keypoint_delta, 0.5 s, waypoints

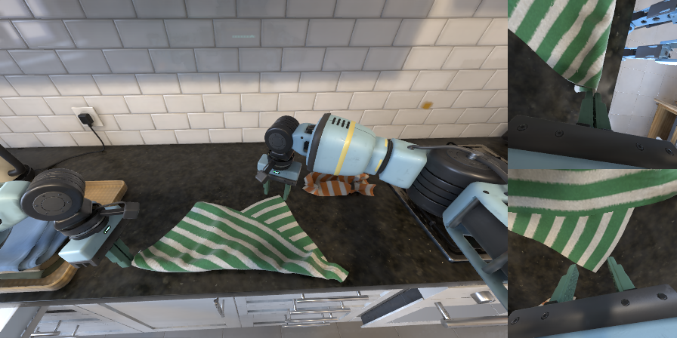R 70 441 382, 0 100 -1, -92 0 39, 50. L -296 445 180, 18 97 -13, 0 -14 -99, 2. Base. Head 0 42. Camera 1410, 0 67 74, 100 0 0

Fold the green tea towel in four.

R505540501497502500497500500 L500500500500500505500499496 B500500500
